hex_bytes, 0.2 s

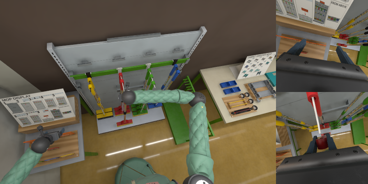R -8 975 405, -10 91 40, 97 0 24, 30. L -499 1065 147, -12 86 49, 97 0 24, 102. Base. Camera 1355, 8 91 41, 100 -9 0

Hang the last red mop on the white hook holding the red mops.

8A08058527F680C7FBC4780080080080080080011A800800800
